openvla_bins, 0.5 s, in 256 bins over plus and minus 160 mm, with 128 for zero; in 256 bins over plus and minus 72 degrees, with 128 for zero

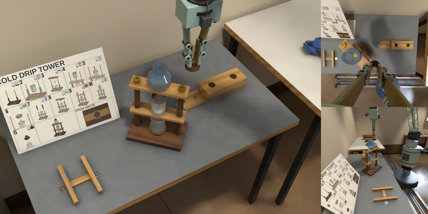R 110 -164 1370, -2 67 74, 92 -27 27, 20. Base. Camera 1275, 3 -67 -74

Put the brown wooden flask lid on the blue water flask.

64 102 81 128 128 128 0 128 128 128
